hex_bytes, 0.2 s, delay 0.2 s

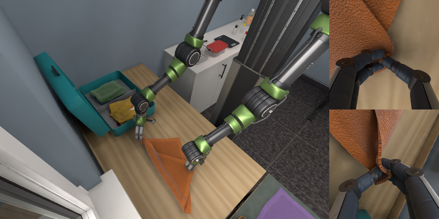R -115 865 499, -8 77 -63, -11 -64 -76, 0, tips 0 -5 144, 12 1 147, -12 2 146. L 180 923 360, -11 99 -6, 85 12 51, 0, tips 0 4 142, 12 -8 144, -12 -6 145. Base. Camera 942, 3 77 64, 100 -3 0

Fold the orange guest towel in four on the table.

8058147D18187E8816FFF8008008008008008008008008007EF7BD77483C7EC7C9FFF800800800800800800800800800800800800
